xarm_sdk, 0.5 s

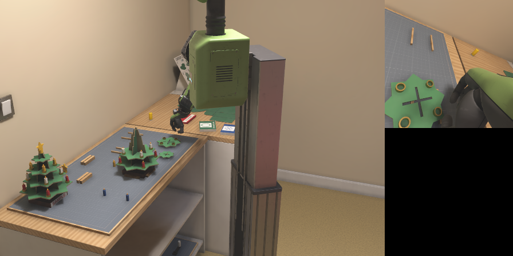R 60 -682 66, -4 4 -100, 37 -93 -6, 13, tips 17 27 107, 17 67 108, 6 44 74, -10 40 66. Base. Camera 434 1362 949, -20 -90 -38, -97 22 -1
arm.set_servo_cartesian([59.6, -682.0, 65.9, -176.7, 1.4, 21.6])
arm.set_gripper_position(115)
arm.move_thumb(17.2, 27.3, 106.8)
arm.move_index(17.2, 67.0, 107.7)
arm.move_middle(6.4, 43.6, 74.1)
arm.move_ring(-10.0, 40.0, 66.0)
base.move(0.0, 0.0, 0.0)

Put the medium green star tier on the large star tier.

arm.set_servo_cartesian([66.3, -685.8, 53.7, -178.5, 0.7, 22.1])
arm.set_gripper_position(116)
arm.move_thumb(17.2, 27.1, 106.8)
arm.move_index(17.3, 66.5, 107.7)
arm.move_middle(6.4, 43.6, 73.5)
arm.move_ring(-9.9, 40.0, 66.1)
base.move(0.1, 0.0, 0.0)
